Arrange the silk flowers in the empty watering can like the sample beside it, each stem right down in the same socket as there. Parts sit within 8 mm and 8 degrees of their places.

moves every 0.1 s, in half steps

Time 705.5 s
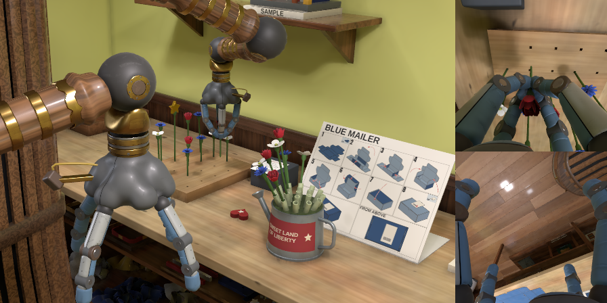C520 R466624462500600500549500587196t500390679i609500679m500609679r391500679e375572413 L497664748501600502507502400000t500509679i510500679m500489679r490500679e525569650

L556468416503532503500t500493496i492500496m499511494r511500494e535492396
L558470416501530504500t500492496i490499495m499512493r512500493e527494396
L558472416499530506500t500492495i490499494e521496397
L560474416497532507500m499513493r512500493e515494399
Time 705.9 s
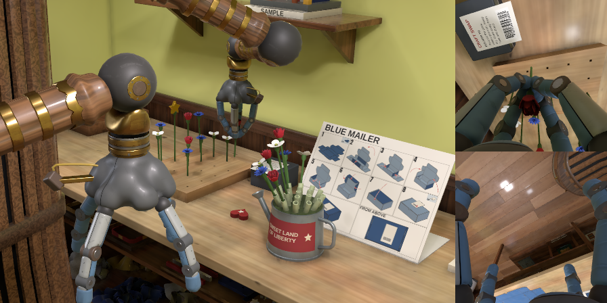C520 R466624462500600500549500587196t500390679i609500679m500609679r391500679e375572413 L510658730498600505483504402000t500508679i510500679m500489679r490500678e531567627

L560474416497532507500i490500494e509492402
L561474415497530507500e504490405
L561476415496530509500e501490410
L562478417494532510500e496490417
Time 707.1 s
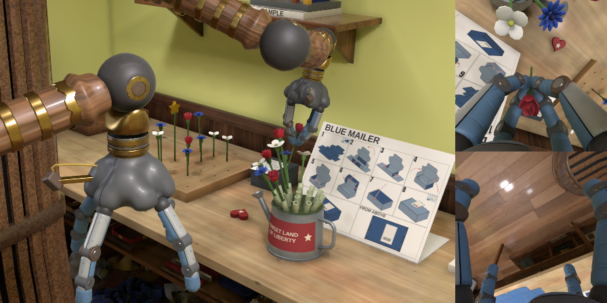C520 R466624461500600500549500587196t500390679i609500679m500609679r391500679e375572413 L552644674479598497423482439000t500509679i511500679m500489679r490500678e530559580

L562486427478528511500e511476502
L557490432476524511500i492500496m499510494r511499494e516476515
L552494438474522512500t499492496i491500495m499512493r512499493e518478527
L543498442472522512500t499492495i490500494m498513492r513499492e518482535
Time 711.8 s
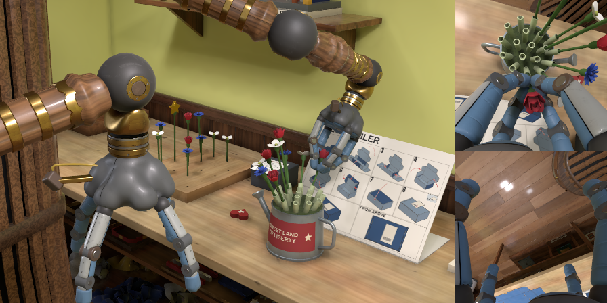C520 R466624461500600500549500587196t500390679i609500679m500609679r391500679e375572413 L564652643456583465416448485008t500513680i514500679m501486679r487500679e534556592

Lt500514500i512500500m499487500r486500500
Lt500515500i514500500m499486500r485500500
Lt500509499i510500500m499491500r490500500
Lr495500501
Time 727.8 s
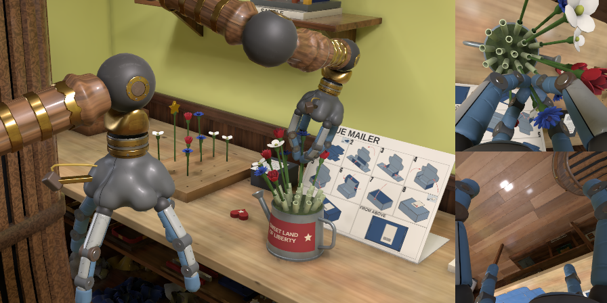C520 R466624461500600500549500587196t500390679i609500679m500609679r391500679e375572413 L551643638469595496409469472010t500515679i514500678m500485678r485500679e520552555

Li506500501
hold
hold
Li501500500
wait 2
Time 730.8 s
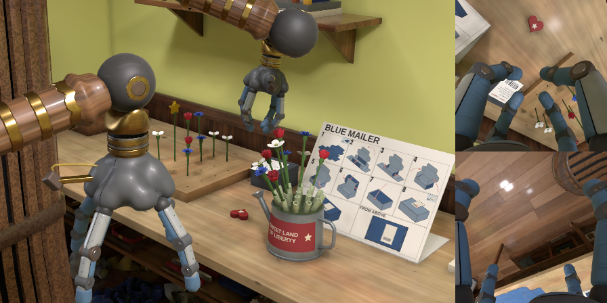C520 R466624461500600500549500587196t500390679i609500679m500609679r391500679e375572413 L521641697485599497439489421046t500533678i532500678m500468678r468500678e535556597

L415524559503484495500e501520561
L414524557503484495500e497524564
L414526555503484493500e493526571
L414528555503484493500e491524573
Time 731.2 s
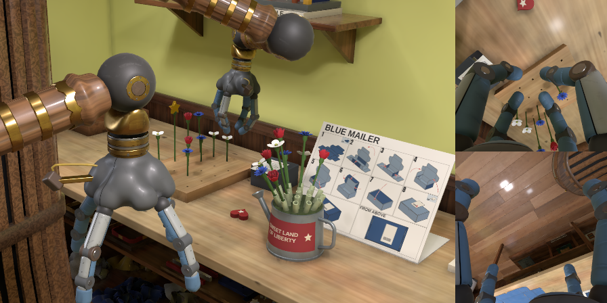C520 R466624462500600500549500587196t500390679i609500679m500609679r391500679e375572413 L503647710490599497449493414046t500533678i532500678m500468678r468500678e535561613

L414528555503484495500e488522576
L414528555503484495500e482524578
L414530555503486493500e477526581
L416534555503486493500e473526582
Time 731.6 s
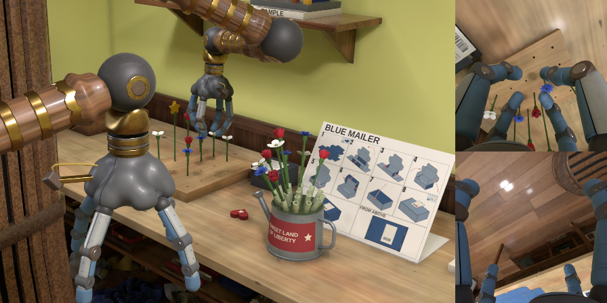C520 R466624462500600500549500587196t500390679i609500679m500609679r391500679e375572413 L484654723495600498459496409046t500533678i532500678m500468678r468500678e531566632

L421536550503484493500e471524576
L431538541503484493500e471522566
L451536529501488496500e475518546
L471532517502490498500e483514526
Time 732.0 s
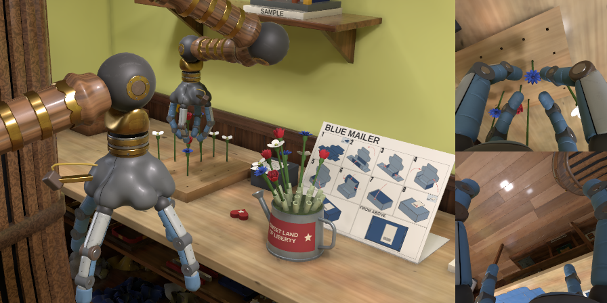C520 R466624462500600500549500587196t500390679i609500679m500609679r391500679e375572413 L470663732499600497470497405046t500533678i532500678m500468678r468500678e524571648

L487518507502494498500
hold
L498498498502500500500
L498498498
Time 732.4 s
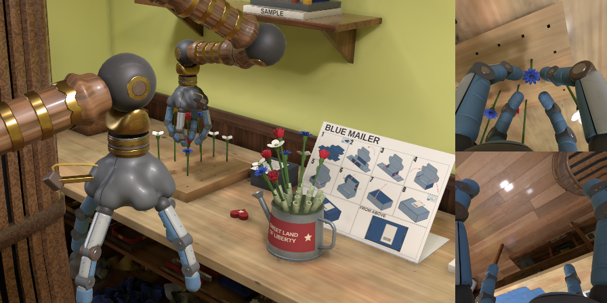C520 R466624461500600500549500587196t500390679i609500679m500609679r391500679e375572413 L469665733500600498472498404046t500533678i532500678m500468678r468500678e523572650

L498500498
L498510500
L498524498
L498538498
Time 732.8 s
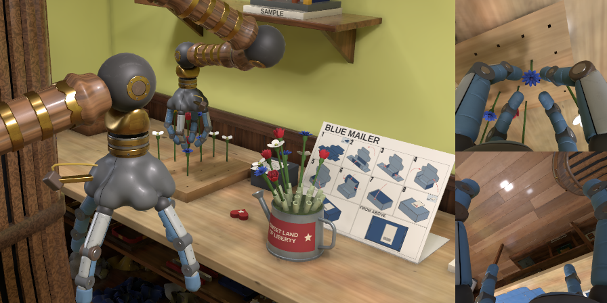C520 R466624462500600500549500587196t500390679i609500679m500609679r391500679e375572413 L469668733500600498472499404046t500533678i532500678m500468678r468500678e522574649

L497546497t500498500i498500500m500502500r502500500e490516494
L499550496t500499500e491516496
L498552498502500500500t500496499i494500498m500506498r506500498e489520494
L497552497t500496500i497500500m500503500r503500500e487522495
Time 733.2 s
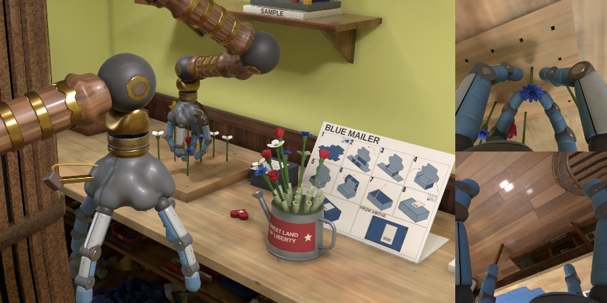C520 R466624462500600500549500587196t500390679i609500679m500609679r391500679e375572413 L469679733500600499472499404041t500531678i530500678m500470678r470500678e520578649

L499548496t500494501i494500501m500506501r506500501e487520495
L497540497t500490501i491500501m500509501r509500501e489516496
L497530497t500489500i489500500m500511500r511500500
L498514498t500498499i496500499m500503499r504500499
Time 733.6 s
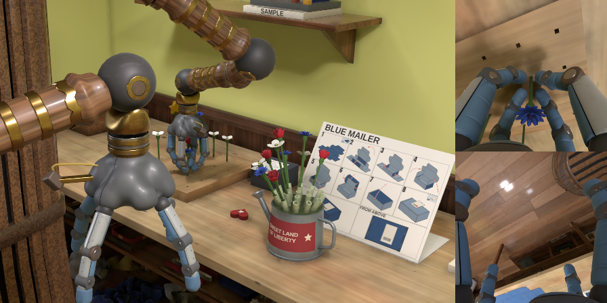C520 R466624462500600500549500587196t500390679i609500679m500609679r391500679e375572413 L469689732500600499472499404022t500520679i521500679m500479679r479500679e517582649

L498502500t500495497i492500496m500508496r508500496
Lt500497500i496500500m500504500r504500500
Lt500498499i497500499m500502499r503500499
Lt500502502i502500502m500497502r498500502
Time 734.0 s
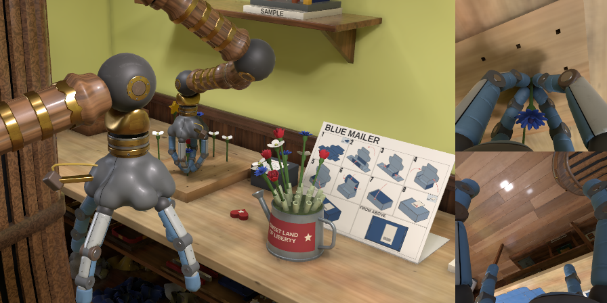C520 R466624462500600500549500587196t500390679i609500679m500609679r391500679e375572413 L469689732500600499472499404013t500517678i516500677m500484677r484500677e517582649

Lt500497501i497500501m500502501r503500501
Lt500497501i498500501m500502501r502500501
Lt500495500i495500500m500504500r505500500
Lt500495500i495500500m500505500r505500500
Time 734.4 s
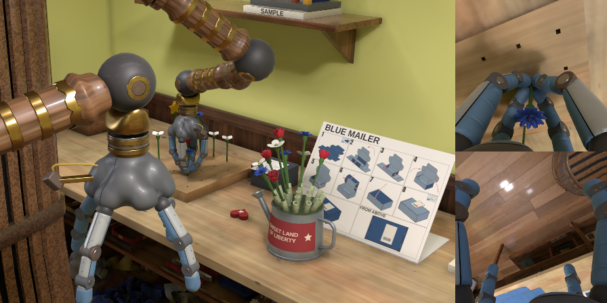C520 R466624462500600500549500587196t500390679i609500679m500609679r391500679e375572413 L469689732500600499472499404009t500514679i513500679m500485679r487500679e517582649

Lt500495500i495500500r505500500
Lt500495500i494500500m500505500r506500500
Lt500494499i494500499m500506499r506500499
L498490500t500499499i498500499m500507499r502500499
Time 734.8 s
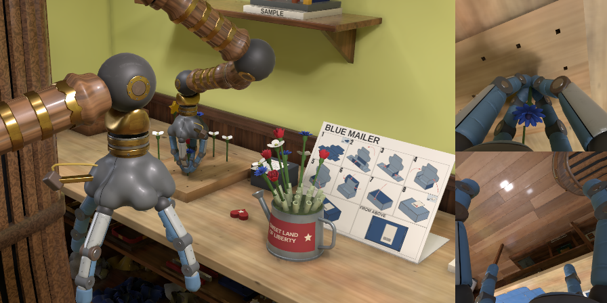C520 R466624462500600500549500587196t500390679i609500679m500609679r391500679e375572413 L469689732500600499472499404002t500510680i511500681m500488680r489500681e517582649

L498480500t500496497i493500496m500505497r507500496
L496470501t500493495i489500493m500510493r512501493
L498460498t500489494i485500491m500512492r515500491
L498456498t500490495
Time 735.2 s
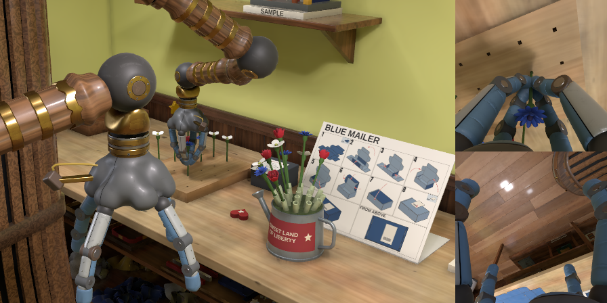C520 R466624462500600500549500587196t500390679i609500679m500609679r391500679e375572413 L469682732500600499472499404000t500509679i510500679m500489679r490500680e518580648

L498458500e515480501
L498474500
hold
hold
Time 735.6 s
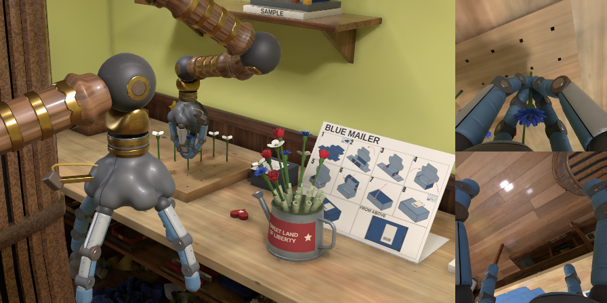C520 R466624462500600500549500587196t500390679i609500679m500609679r391500679e375572413 L469677732500600499472499404000t500509679i510500679m500489679r490499680e520577648

L503476493498500502500
L514452487499502504500
L533440472499504506500e535468454
L548438459498504509500e541462436
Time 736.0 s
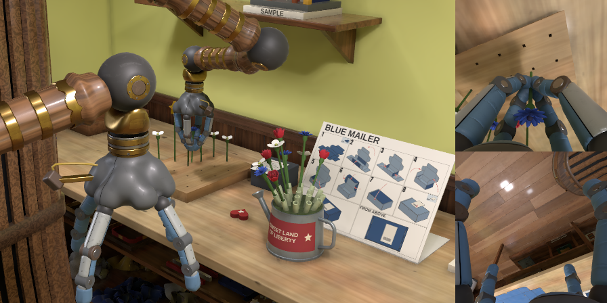C520 R466624462500600500549500587196t500390679i609500679m500609679r391500679e375572413 L474667728496600499470498404000t500509679i510500679m500489679r490499680e525574643

L563436450498504511500e542460421
L570440444498502511500e538460412
L573446439498502509500e532460409
L575450439496504509500e526460411
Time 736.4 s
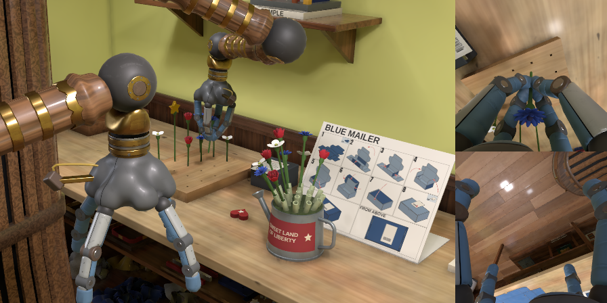C520 R466624461500600500549500587196t500390679i609500679m500609679r391500679e375572413 L490655715489599498469495405000t500509679i510500679m500489679r490499680e533565625

L575452439496504511500e520462414
L575454439496504511500e516462415
L577456438498504509500e511464418
L576458436496504509500e505466421
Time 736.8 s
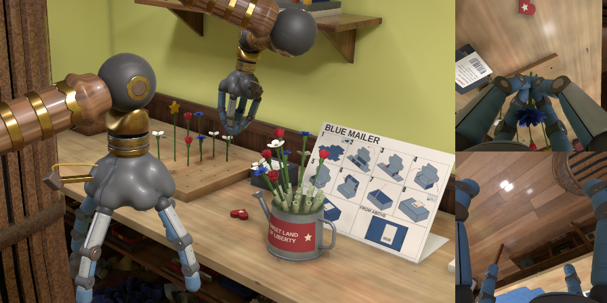C520 R466624462500600500549500587196t500390679i609500679m500609679r391500679e375572413 L507645702481598497466491406000t500509679i510500679m500489679r490499680e536557606

L576458436496504511500m501512493r514502492e502466426
L577458438496504509500e499466431
L576462436496504509500e497468437
L576462436496504511500e496468442
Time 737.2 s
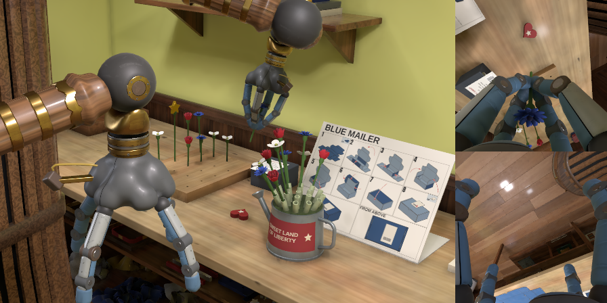C520 R466624461500600500549500587196t500390679i609500679m500609679r391500679e375572413 L524636687474596496464486408000t500509679i510500679m500489679r490500680e536549591

L578464436496504511500e495472448
L578464434496504509500e494474454
L578466434496504509500e496472464
L577470432496504511500e496478470
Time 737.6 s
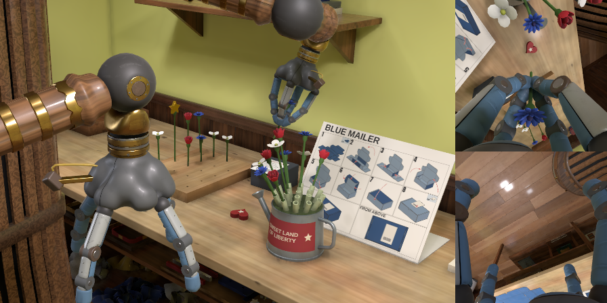C520 R466624461500600500549500587196t500390679i609500679m500609679r391500679e375572413 L542628673466594495463481409000t500509679i510500679m500489679r490500680e535543580

L577474432494504511500e497480478
L575480429494504511500e499482484
L572488425494504511500e497488484
L569498422496504509500e497494488
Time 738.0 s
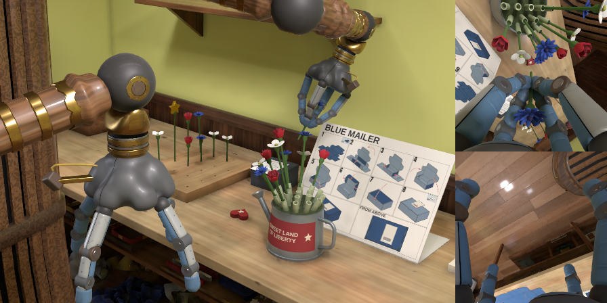C520 R466624461500600500549500587196t500390679i609500679m500609679r391500679e375572413 L558625656457590493462475411000t500509679i510500679m500489679r490500680e534540576

L563512421496504509500e496502493
L556526420496504509500e498510500
L549546426495504507500e497522507
L541564436497506505500e496532511
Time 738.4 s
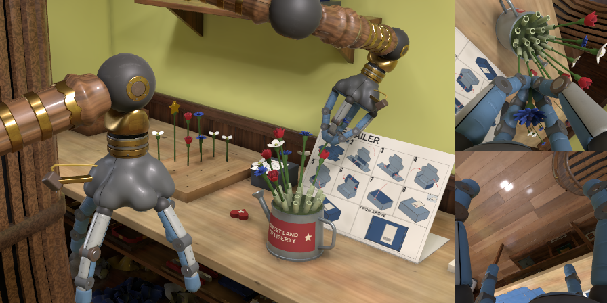C520 R466624461500600500549500587196t500390679i609500679m500609679r391500679e375572413 L571632639450586494460470413000t500509679i510500679m500489679r490500680e533542574

L528578451498506502500e495540515
L515582464500506500500e493542514
L497568478
L488550490500502498500
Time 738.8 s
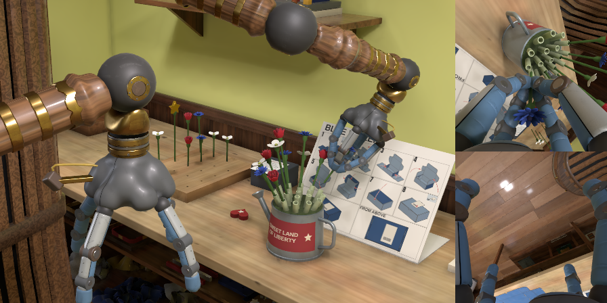C520 R466624461500600500549500587196t500390679i609500679m500609679r391500679e375572413 L573648632448585496458470414000t500509679i510500679m500489679r490500680e531550576

L489526498
hold
hold
L496504501504502499500
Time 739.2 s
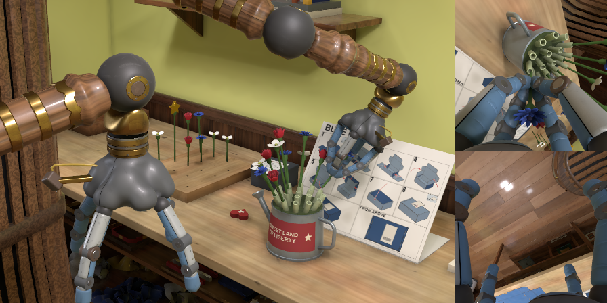C520 R465624461500600500549500587196t500390679i609500679m500609679r391500679e375572413 L573650631449586496457471415000t500509679i510500679m500489679r490500680e531552576

L494510499504504499500
L492512500
L490512500
L490512500502500500500
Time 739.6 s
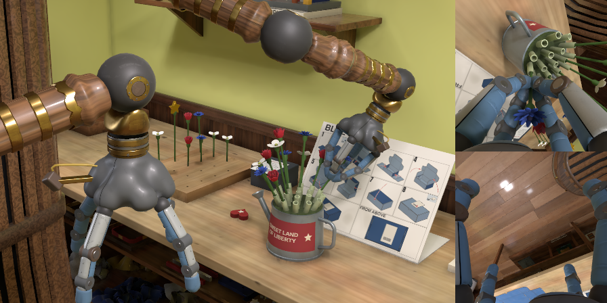C520 R466624461500600500549500587196t500390679i609500679m500609679r391500679e375572413 L571653631449586499456472415000t500509679i510500679m500489679r490500680e529554575

L492508502
L491506504
L487508507
L487510505
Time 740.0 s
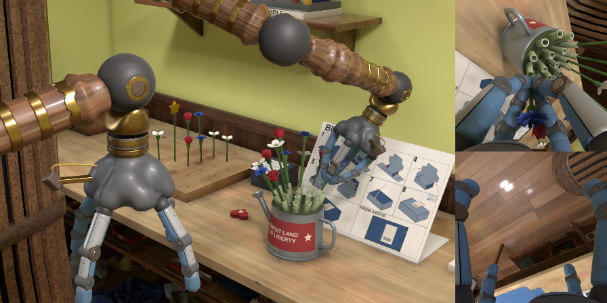C520 R466624461500600500549500587196t500390679i609500679m500609679r391500679e375572413 L569655632449586499456473415000t500509679i510500679m500489679r490500680e528556574

L486510503
L486514503i487501493m500512493e500504502
L488514501
L494508501
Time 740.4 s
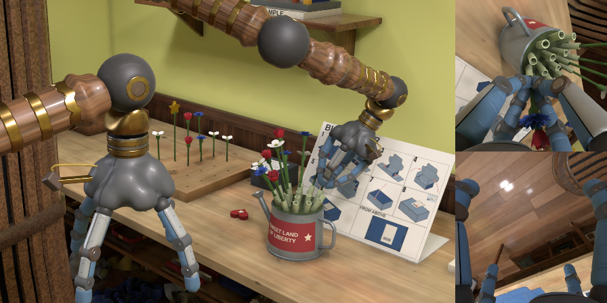C520 R466624461500600500549500587196t500390679i609500679m500609679r391500679e375573413 L567658632449586499456473415000t500509679i509500679m500489679r490500680e528557573

hold
hold
L496500501
Lt500493496i490500495m500509495r511501494
Lt500498499i497500498m500503498r504500498
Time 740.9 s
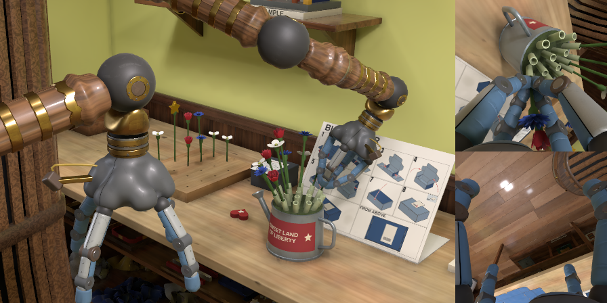C520 R466624461500600500549500587196t500390679i609500679m500609679r391500679e375572413 L567658632449586499456473415000t500509679i509500680m499489679r490500680e528557573

Lt500501500i501500500m500499500r499500500
Lt500501500i501500500m500499500r499500500
Lt500502500i502500500m500498500r498500500
Lt500502500i502500500m500498500
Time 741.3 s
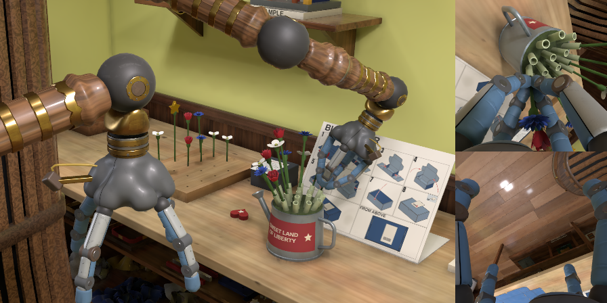C520 R466624461500600500549500587196t500390679i609500679m500609679r391500679e375573413 L567658632449586499456473415005t500511680i512500680m499487679r488500680e528557573

Lt500506499i506500499m500495499r494500499
Lt500509500i510500500m500491500r491500499
Lt500508500i508500500m500493500
Li505500500r495500500
